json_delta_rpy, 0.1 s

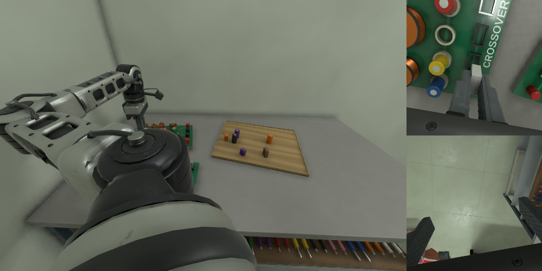R 353 -196 374, 0 0 -100, 0 100 0, 110. L 5 670 84, 0 1 -100, -26 -97 -1, 11. Base. Head 72 33. Camera 68 85 410, 26 79 -55, 95 -31 0

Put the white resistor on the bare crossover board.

{"left": {"position": {"x": -0.1, "y": 1.1, "z": -4.3}, "grip": 0.00}}
